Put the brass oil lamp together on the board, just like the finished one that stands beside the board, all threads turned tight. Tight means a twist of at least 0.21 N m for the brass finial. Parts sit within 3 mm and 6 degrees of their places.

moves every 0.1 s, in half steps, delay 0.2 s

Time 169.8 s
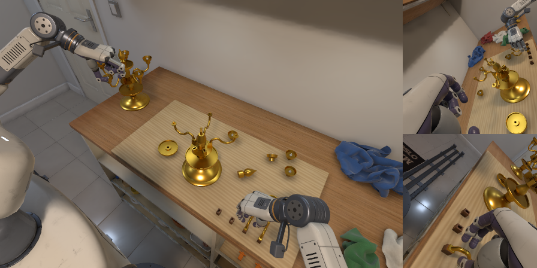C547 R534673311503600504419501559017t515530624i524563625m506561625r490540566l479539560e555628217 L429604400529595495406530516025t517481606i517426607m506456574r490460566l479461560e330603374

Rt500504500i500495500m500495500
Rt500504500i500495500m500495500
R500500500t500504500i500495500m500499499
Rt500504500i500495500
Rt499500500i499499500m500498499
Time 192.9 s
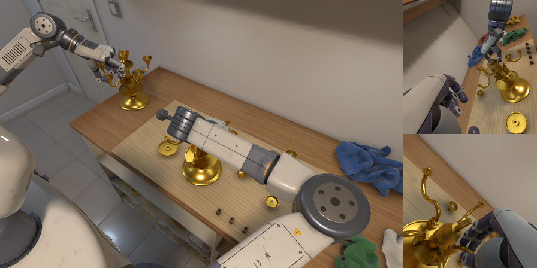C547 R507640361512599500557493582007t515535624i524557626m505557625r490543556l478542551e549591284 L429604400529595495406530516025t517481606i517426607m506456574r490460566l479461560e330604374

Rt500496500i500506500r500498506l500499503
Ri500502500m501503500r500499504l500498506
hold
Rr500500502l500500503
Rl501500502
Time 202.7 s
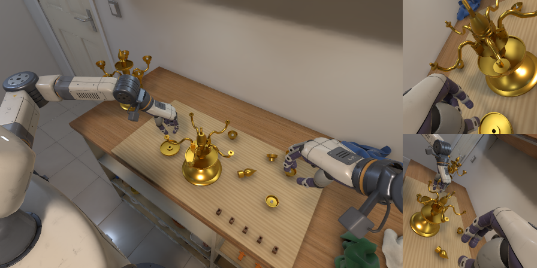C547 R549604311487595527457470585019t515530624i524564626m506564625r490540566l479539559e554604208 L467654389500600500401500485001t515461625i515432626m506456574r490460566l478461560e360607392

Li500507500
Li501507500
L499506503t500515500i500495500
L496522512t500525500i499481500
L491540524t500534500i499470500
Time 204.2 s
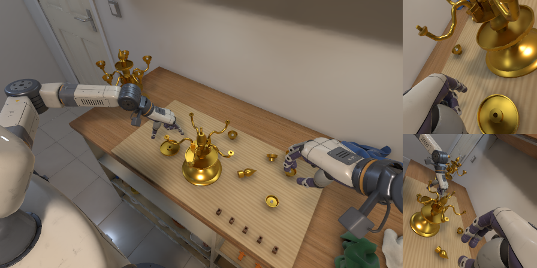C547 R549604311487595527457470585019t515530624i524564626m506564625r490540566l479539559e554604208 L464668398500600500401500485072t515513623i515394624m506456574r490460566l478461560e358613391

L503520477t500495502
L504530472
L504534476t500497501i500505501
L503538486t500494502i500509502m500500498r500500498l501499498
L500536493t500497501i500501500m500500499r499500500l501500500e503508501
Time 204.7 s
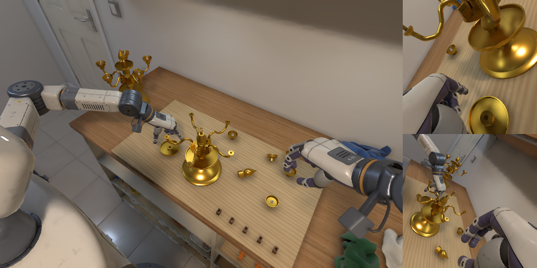C547 R549604310487595527457470585019t515530624i524564626m506564625r490540566l479539559e554604208 L465673393500600500401500485064t515507624i515401626m506456574r490460566l478461560e359615391

L499530498t500501500i500496499m500500501r500500501e503502501
L500524500m500500501r500500501l500500501e503504501
L500514500
L500506500i500499500
hold
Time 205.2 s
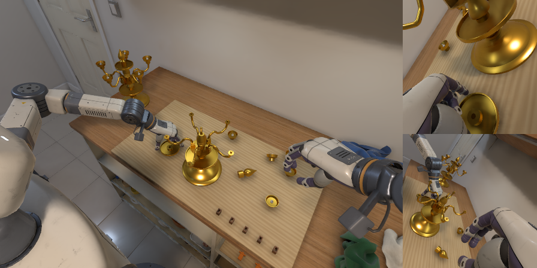C547 R549604311487595527457470585019t515530624i524564626m506564625r490540566l479539559e554604208 L465680392500600500401500485064t515507625i515399625m506456574r490460566l479461560e360617391

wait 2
Lt500496500i500503500
hold
Li500504500
Lt500497500i500504500
Lt500497500i500504500
Lt500497500i500504500
Lt500499500i500502500
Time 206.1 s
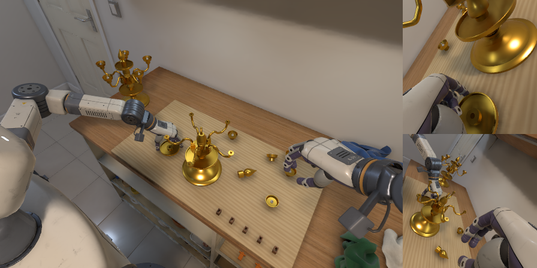C547 R549604311487595527457470585019t515530624i524564626m506564625r490540566l479539559e554604208 L465680392500600500401500485055t515501625i515406625m506456574r490460566l479461560e360617391

Lt500492501i500509501m500500498r500500498l500500498
Lt500485501i501515501m500500497r500500497
Lt500483501i501517501m500500497r500500497l501500497
Lt501482500i501518500m500500497r500500497
Lm500500497r500500497l501499498
Lm500500497r500500497l500500498
Lm500500497r500500497l500500498
hold
L500496500m500500497r500499497l500499498
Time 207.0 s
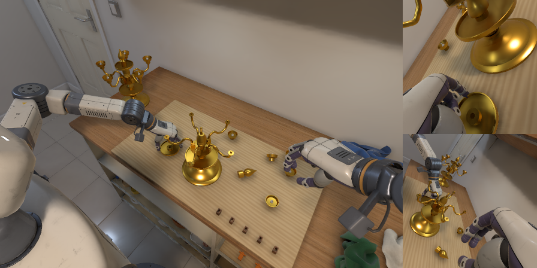C547 R549604311487595527457470585019t515530624i524564626m506564625r490540566l479539559e554604208 L465680392500600500401500485052t515499625i515408625m506456568r490460560l479460555e360617391

L500476500
L502450499m500500497l500499498
L509418492
L517396485t500483501m500499498r500499499l500499499
L521386485
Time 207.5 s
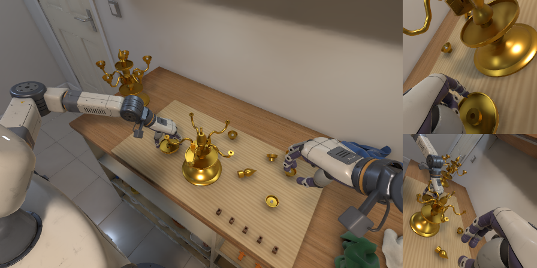C547 R549604311487595526457470585019t515530624i524564626m506564625r490540566l479539559e554604208 L465672392500600500401500485052t516500625i515408625m506456563r490459557l478459552e359614391

Re500500500 L523386484e523454507
L522388482r499498499e525450506
L522386482e526450505
L522386482e533450504
L525388483
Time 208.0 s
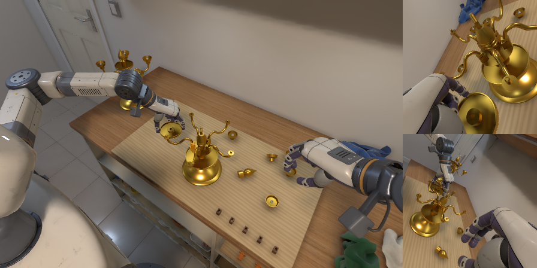C547 R549604311487595526457470585019t515530624i524564626m506564625r490540566l479539559e554604208 L471640387500600500401500485053t515500625i515408625m506455562r490457556l478458551e365602393

L532392476
L543404467
L565432452
L581462440e590458498
L586488437
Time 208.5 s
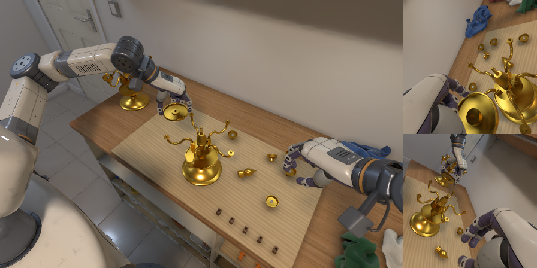C547 R549604311487596526457470585019t515530624i524564626m506564625r490540566l479539559e554604208 L481618380500600500401500485053t515500625i515408625m506455562r490457556l478458551e378591393

L579500441
L554514458
L530518475
L511514491
hold
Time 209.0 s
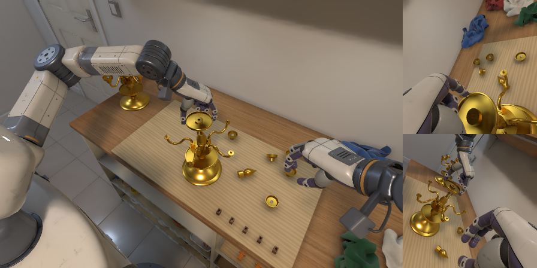C547 R549604310486595527457470585019t515530624i524564626m506564625r490540566l479539559e554604208 L498619368500600500401500485053t515500625i515408625m506455562r490457556l478458551e397587392

hold
hold
hold
L500500500503500501500
L502504499
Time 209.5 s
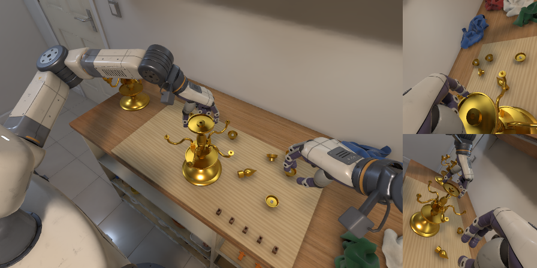C547 R549604311487595527457470585019t515530624i524564626m506564625r490540566l479539559e554604208 L498620368500600500401500485053t515500625i515408625m506455562r490457556l478458551e397587392

L502506499
L502508499
L500508500
L500508500
L500508500
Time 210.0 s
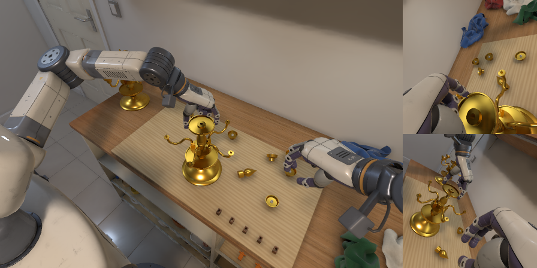C547 R549604311487595527457470585019t515530624i524564626m506564625r490540566l479539559e554604208 L498622368500600501401500485053t515500625i515408625m506455562r490457556l478458551e398588392

L500508500
hold
L499502498
hold
L500498500
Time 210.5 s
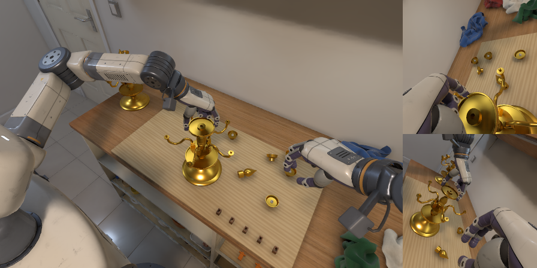C547 R549604311487595527457470585019t515530624i524564626m506564625r490540566l479539559e554604208 L498624368500600501401500485053t515500625i515408625m506455562r490457556l478458551e397589393

hold
L500504500
L499518498
L500526500
L500522500e498504501
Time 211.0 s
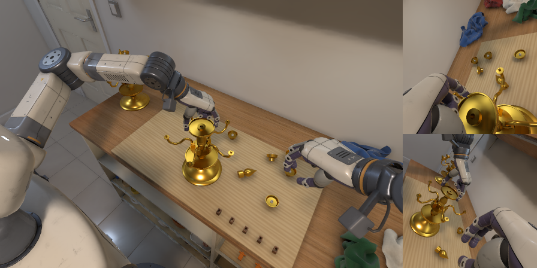C547 R549604311487595527457470585019t515530624i524564626m506564625r490540566l479539559e554604208 L498626368500600501401500485053t515500625i515408625m506455562r490457556l478458551e397590393

L500514500
hold
hold
hold
hold
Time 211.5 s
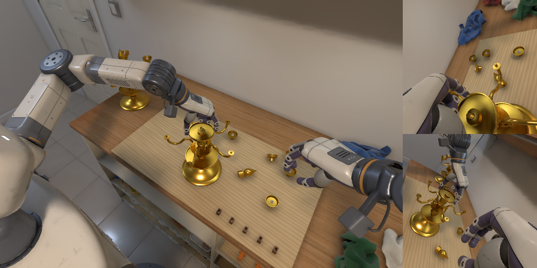C547 R549604311487595527457470585019t515530624i524564626m506564625r490540566l479539559e554604208 L498629368500600501401500485053t515500625i515408625m506455562r490457556l478458551e397590393

L500500500t501486501i501513501
Lt500495500i500504500
Lt500501500i500499500
Lt500503500i500497500
Lt500505500i500496500
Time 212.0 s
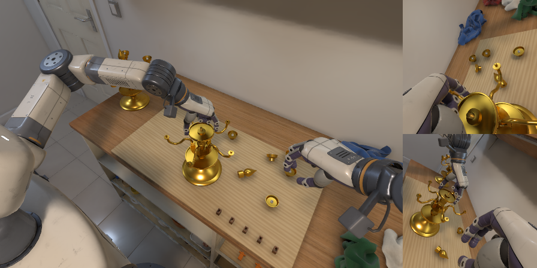C547 R549604311487595527457470585019t515530624i524564626m506564625r490540566l479539559e554604208 L498629368500600501401500485057t515502625i515406625m506455562r490457556l478458551e397591393

Lt500507500i500492500m500501505r500502504l501502502
Lt500503500i500494500m500502507r500501504l501503503
Lt500501500i500498500m500501508r500502507l500502505
Lm500500506r500500504
Lm500500504r500500503l501500502
Lt500501500m500500503r500500502l501500502
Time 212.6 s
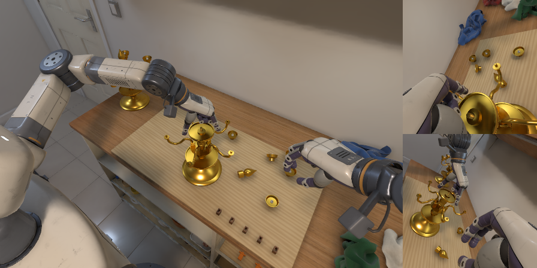C547 R549604311487595527457470585019t515530624i524564626m506564625r490540566l479539559e554604208 L498629368500600501401500485063t515507624i515401626m506457571r490459562l478461556e397591393

Lr500500502
Lr500500502l500500502
hold
R501510509498502501500t500489500i500512500m500511500 L500488500r500501501l500500501
R498528524496502500500t500487500i500513500m500513500 L500468500
R495552543492504502500 L490448506501502497500
R495572559489508504500 L471442517500506496500
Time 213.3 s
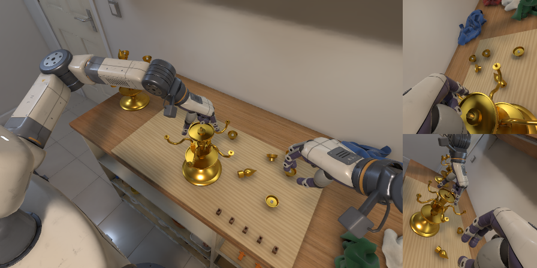C547 R549605312486596526458471586032t515524625i524570626m507570625r490540566l479539559e555604210 L498628368500600501401500485064t515508624i515401626m506457574r490459566l478461559e397589393

R495586570486510504500 L445450533500510493500
R494592576486510504500 L421468547498514489500
R494592576486510504500e517506560 L410484556497518488500e385532503
R494592576486510504500e517506567 L405488559498518485500e385536494
R496590575487510501500e514510571 L408490557499518487500e388540488
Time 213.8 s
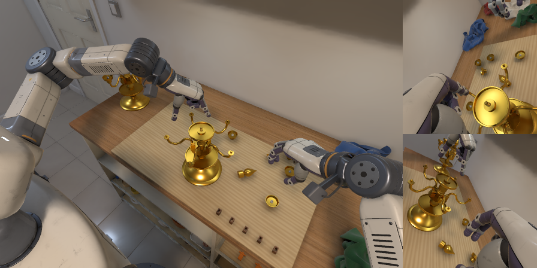C547 R548625327484597516465479591045t514517624i524577626m507577625r490540566l479539559e559606222 L486616375506600501400506493064t515508624i515401626m506457574r490460566l478461559e379592394

R498592574485510502500e513516576 L407490555499518487500e395542481
R498592574486510504500e510518578 L410490556497518488500e406532475
R496594575486510504500e505518583 L407490558497518488500
R495590573488510503500 L410490556499518487500
R496586572488510503500 L415490553499518487500
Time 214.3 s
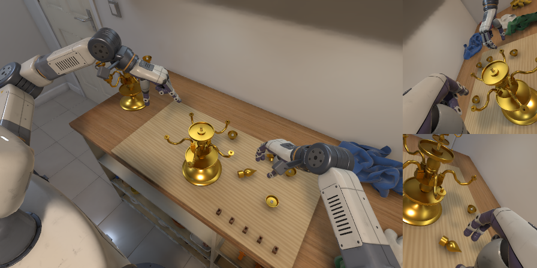C547 R547649346482598505474491596045t514517624i524577626m507577625r490540566l479539559e562610242 L463614389519598498402519509064t515508624i515401626m506457574r490460566l478461559e352601388

R497572560489508502500 L431492544498514489500
R499556545492506502500 L450494533499510494500
R499532526 L471496517501506497500
R501514509 L488498507500504500500
hold
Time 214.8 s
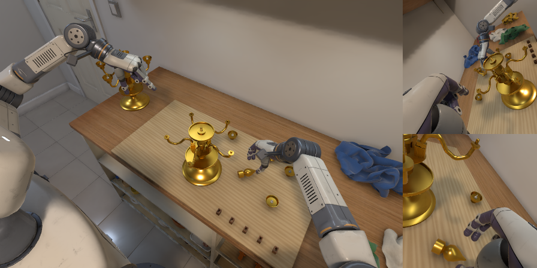C547 R546668361479598496480500598045t514517624i524577626m507577625r490540566l479539559e560615258 L445611400528596494406528521064t515508624i515401626m506457574r490460566l478461559e341605383

R500498500499500498500 L502500499500500500500
hold
hold
hold
hold
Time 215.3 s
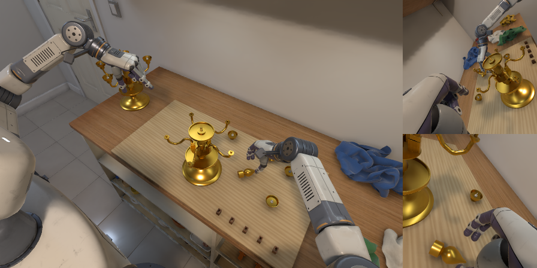C547 R546668362480598496480500598045t514517624i524577626m507577625r490540566l479539559e560615259 L445611401528596494406528521064t515508624i515401626m506457574r490460566l478461559e341605383

R488508496t501505500i500495500m500495500
R476516491
R469526491t500503500i499498500m500499500
R472528491t500507499i499496499m500498499r500500499l500500499
R478532494t500501500i500499500m500499500r499500500l501500500e500506496
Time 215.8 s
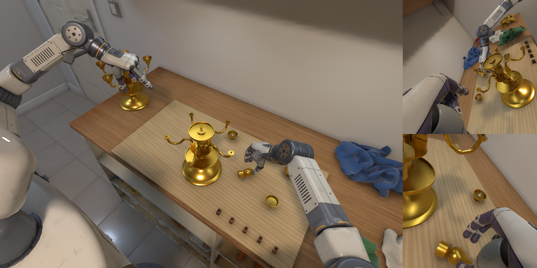C547 R541672360480598496480500598037t515521624i524573626m507573625r490540566l478539559e560616258 L445611401528596494406528521064t515508624i515401626m506457574r490460566l478461559e341605383

R486534497r499500500e499506498 L500500500
R492530498i500501500r500500501
R495526499
R497514499t500499500
hold
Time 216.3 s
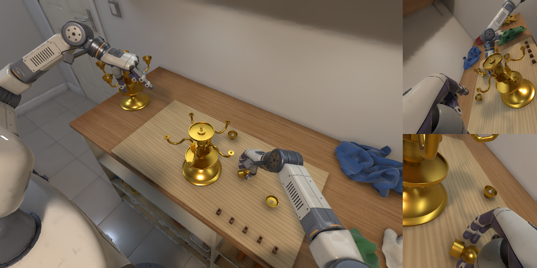C547 R538679359480598496480500598034t515522624i524571625m506572625r490540566l479539559e560618258 L445611401528596494406528521064t515508624i515401626m506457574r490460566l478461559e341605383

hold
Rt500505500i500495500m500495500
hold
Rt500505500i500495500m500495500
Rt500504500i500495500m500495500
Rt500504500i500495500m500495500
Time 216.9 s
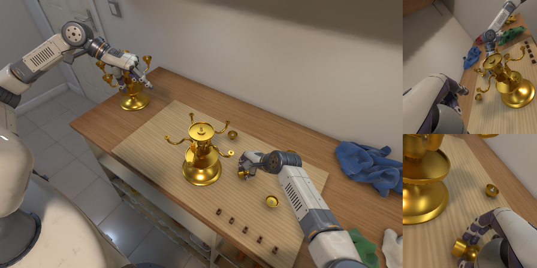C547 R538679359480598496480500598025t515527624i524566625m506567625r490540566l479539559e560619258 L445611401528596494406528521064t515508624i515401626m506457574r490460566l478461559e341605383

Rt500501500i500499500m500499500
Rt501509498i499497499m500497499r500500498l500500499
Rt502517495i499494498m499494497r500500497l500500497
Rt502521493i499491497m499491496r500500497
Rt502519494r500500497l501500497
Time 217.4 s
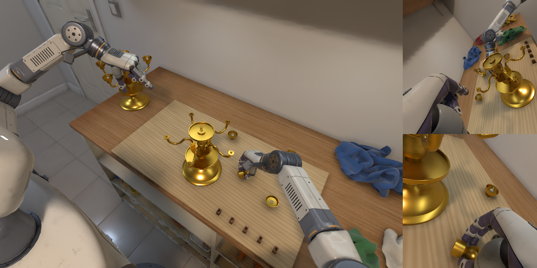C547 R538679359480598496480500598021t515529624i523564626m506565625r490540565l479539558e560619258 L445611401528596494406528521064t515508624i515401626m506457574r490460566l478461559e341605383

Rt501513497i499492498m500493498r500500497
Rr500500497l501501498
Rr500500497l500500498
Rt502514496l500500498
R500488500r500501497l500500498
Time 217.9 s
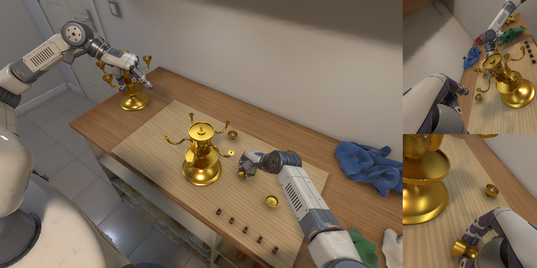C547 R538679359480598496480500598020t515529624i523564625m506564625r490540560l479540554e560619258 L445611401528596494406528521064t515508624i515401626m506457574r490460566l478461559e341605383

R500466500502498499500
R494440501504498491500t502515496m499493497l500501498
R486426499506498478500t502517495i499491498m499492497r499501499
R478418502509496469500t502519494i499490497m500491496l500501499e504442495
R476420503510496466500t502520494r500501499l500501499
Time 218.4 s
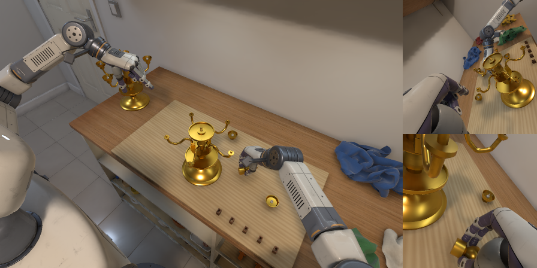C547 R537670359487599498479499598020t515529624i523564626m506564625r490541557l479541551e561614256 L445611401528596494406528521064t515508624i515401626m506457574r490460566l478461559e341605383

R476422503511496463500r500501499
R475424501510494462500r500502499
R475424501511494463500
R475422501511496463500
R476424503511496463500e490450515
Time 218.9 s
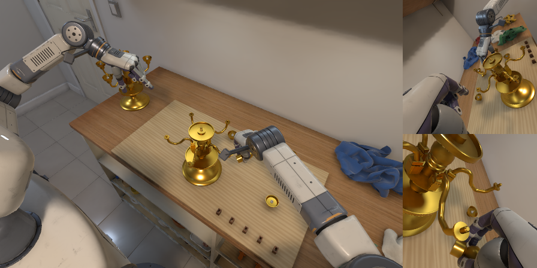C547 R532650360518598507474498597020t515529624i524563625m507564625r490543556l478542550e561601257 L445611401528596494406528521064t515508624i515401626m506457574r490460566l478461559e341605383

R476424503509496464500
R476426503509494464500
R478426502511494463500
R475430501511496463500
R471434501511496463500
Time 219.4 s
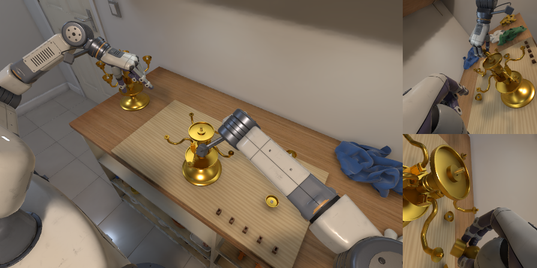C547 R528630361548586518469498595020t515529624i524563625m507564625r490543556l478542550e558590261 L445611401528596494406528521064t515508624i515401626m506457574r490460566l478461559e341605383

R464442503511496463500
R459452506511496463500e475454536
R451468508511496463500
R442480509512496462500
R434492511513494464500
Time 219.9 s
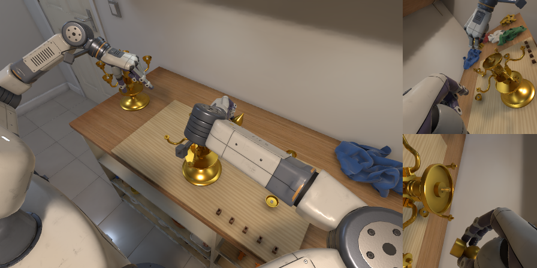C547 R519616363572564527466499594020t515529624i524563625m507564625r490543556l478542550e552579269 L445611401528596494406528521064t515508624i515401626m506457574r490460566l478461559e341605383

R427502514513494464500
R424510513513496464500
R426510512513496467500e436480585
R441514510511496475500e444484566
R462518506506498483500e462500549
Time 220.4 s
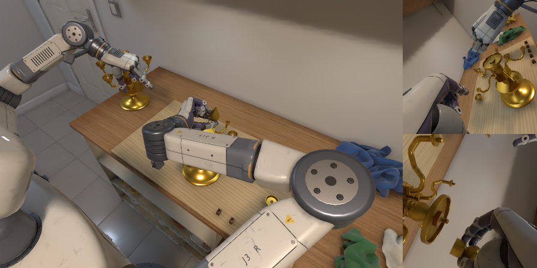C547 R502616366586536537461499592020t516529624i524563625m507564625r490543556l478542550e540574289 L445611401527596494406528521064t515508624i515401626m506457574r490460566l478461559e341605383

R483518503504498491500e477506528
Re492504510
hold
R499498498
hold
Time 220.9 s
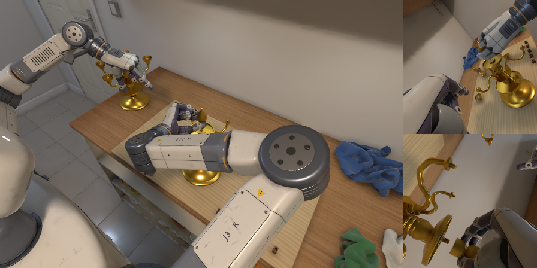C547 R497618367588527539460499592020t516529624i524563625m507564625r490543556l478542550e535574295 L445611401527596494406528521064t515508624i515401626m506457574r490460566l478461559e341605383

hold
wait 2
R500500500
R500502500497502499500
R498502501496500500500
R498502501496500500500
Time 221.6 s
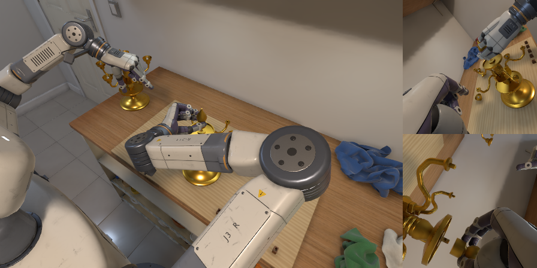C547 R497618367588527539460500592020t516529624i524563625m507564625r490543556l478542550e535574295 L445611401528596494406528521064t515508624i515401626m506457574r490460566l478461559e341605383

R500500500497500502500
R499500498497500502500
R497500499
R498502501496500500500
R498504501
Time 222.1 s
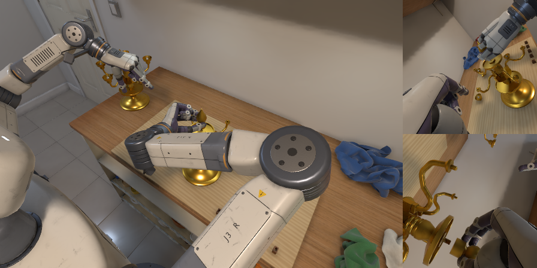C547 R496619367588530538460502592020t516529624i524563625m507564625r490543556l478542550e535574295 L445611401528596494406528521064t515508624i515401626m506457574r490460566l478461559e341605383

R498504501
R497506499498500501500
R500508500
R500510500
R500512500
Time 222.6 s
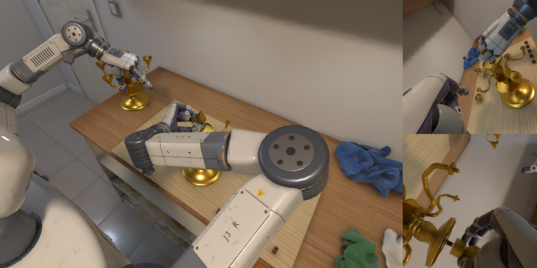C547 R496621367588531537460504591020t515529624i524563625m507564625r490543556l478542550e535574296 L445611401528596494406528521064t515508624i515401626m506457574r490460566l478461559e341605383

R500498500
hold
hold
hold
hold
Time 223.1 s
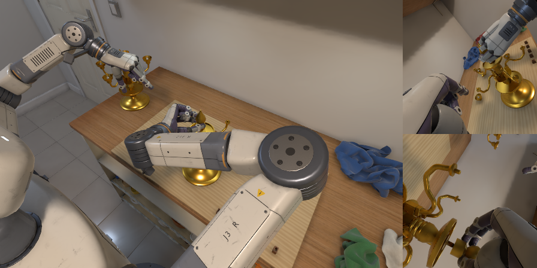C547 R496621368588531537460504591019t515529624i524563625m507564625r490543556l478542550e535575296 L445611401528596494406528521064t515508624i515401626m506457574r490460566l478461559e341605383

hold
R500500500
R500502500499498498500
hold
R497502499
hold
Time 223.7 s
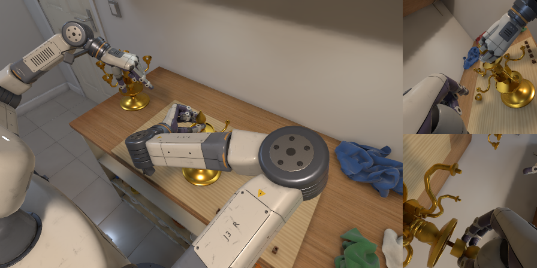C547 R496621368587531538459505591019t515529624i524563625m507564625r490543556l478542550e535575296 L445611401528596494406528521064t515508624i515401626m506457574r490460566l478461559e341605383

R496500498
hold
R498498497
R501498497
R502498496
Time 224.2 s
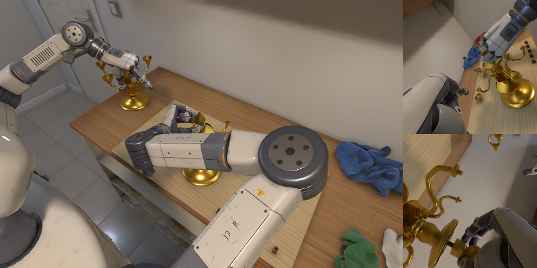C547 R496621367587531538459505591019t515529624i524564625m507564625r490543556l478542550e535575296 L445611401528596494406528521064t515508624i515401626m506457574r490460566l478461559e341605383

R502498499
R503498501
R501500502
R499500503
R498500501
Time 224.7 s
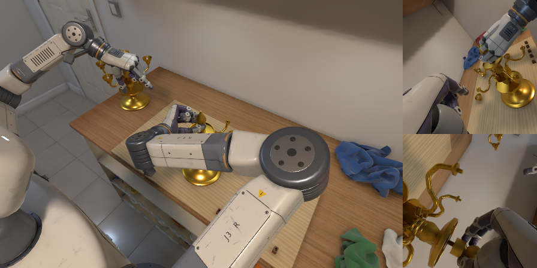C547 R496621367587531538459505591019t516530624i524564626m507564625r490543556l478542550e535575296 L445611401528596494406528521064t515508624i515401626m506457574r490460566l478461559e341605383

R497498499
hold
hold
hold
R499502498
